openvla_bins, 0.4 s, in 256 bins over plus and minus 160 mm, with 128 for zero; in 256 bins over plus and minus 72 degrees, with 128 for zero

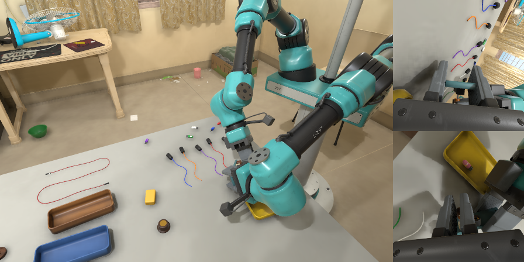R 160 90 726, 37 93 -5, -36 9 -93, 9. L 102 134 703, -47 -1 88, -33 -92 -19, 33. Camera 573, -1 -80 -60

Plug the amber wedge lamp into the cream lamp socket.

123 129 131 128 128 128 0 128 128 128 128 128 128 1
